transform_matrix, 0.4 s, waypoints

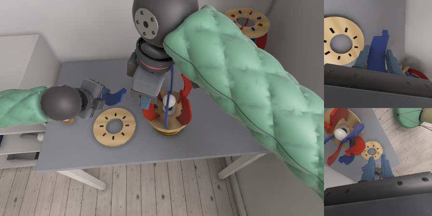R 596 149 344, -14 14 -98, -94 -33 8, 15. L 614 363 160, 60 19 -77, 79 2 62, 39. Base. Camera 425 -6 697, 42 28 -86, 55 -84 0
right matrix: 0.312 -0.941 -0.135 0.596 -0.934 -0.329 0.139 0.149 -0.175 0.083 -0.981 0.344; gripper: 0.015
left matrix: -0.136 0.785 0.604 0.614 0.982 0.024 0.190 0.363 0.134 0.619 -0.774 0.160; gripper: 0.039
base: 0.000 0.000 0.000

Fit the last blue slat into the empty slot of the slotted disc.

right matrix: -0.063 -0.986 -0.153 0.578 -0.976 0.029 0.218 0.122 -0.210 0.163 -0.964 0.330
left matrix: -0.443 0.652 0.616 0.550 0.876 0.461 0.142 0.252 -0.191 0.602 -0.775 0.159; gripper: 0.033
